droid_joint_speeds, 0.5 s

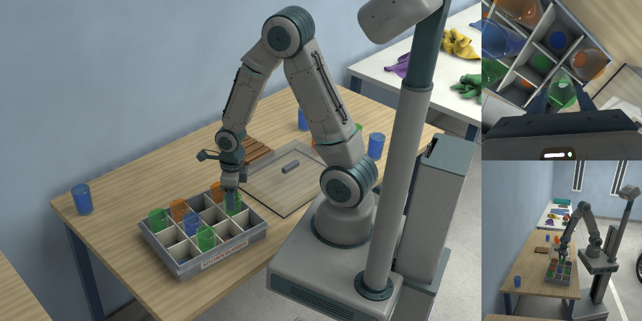R joints 5 24 6 138 -8 19 -14, 396 2 91, 0 0 -100, 37 -93 0, 54. Torso joints 600. Base. Camera -216 977 1076, 41 -69 -59, -86 -51 -1

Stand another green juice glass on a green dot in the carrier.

[-0.01, 0.04, -0.01, 0.00, -0.01, -0.05, 0.01, 0.56, 0.000, 0.000, 0.000, 0.000]
